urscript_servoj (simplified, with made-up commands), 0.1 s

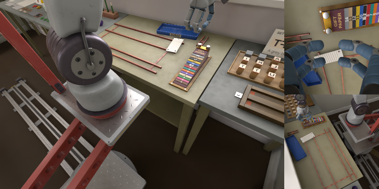R joints 17 20 119 0 41 171, 742 -131 914, 0 0 -100, -99 13 0, 24, tips 18 -20 131, 18 20 131, -18 20 130, -18 -20 131. Torso joints 354. Base. Camera 174 -321 1225, 43 44 -78, 60 -79 -11
servoj([0.2886, 0.3431, 2.0738, -0.0012, 0.7217, 2.9846])
rq_move(206)
set_thumb([0.018, -0.020, 0.131])
set_index([0.018, 0.020, 0.131])
set_middle([-0.018, 0.020, 0.130])
set_ring([-0.018, -0.020, 0.131])
set_torso([0.354])
set_base([0.000, 0.000, 0.0000])

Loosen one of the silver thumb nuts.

servoj([0.2888, 0.3571, 2.0762, -0.0016, 0.7053, 2.9822])
rq_move(207)
set_middle([-0.018, 0.020, 0.131])
